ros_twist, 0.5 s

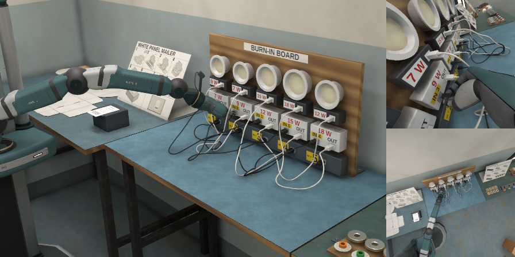R 580 696 113, -7 87 -49, 94 -10 -31, 0, tips 13 37 124, 16 58 126, 7 44 63. Base. Camera 1785 -693 802, -66 65 -38, 71 70 -5

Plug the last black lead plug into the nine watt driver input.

twist: {linear: {x: -0.009, y: 0.008, z: -0.002}, angular: {x: 0.00, y: 0.00, z: 0.02}}
gripper: {position: 0.000}
thumb: {thumb_x: 0.002, thumb_y: 0.024, thumb_z: -0.014}
index: {index_x: 0.005, index_y: -0.023, index_z: -0.015}
middle: {middle_x: 0.000, middle_y: 0.002, middle_z: 0.000}
cmd_vel: {linear: {x: 0.001, y: 0.000}, angular: {z: -0.002}}
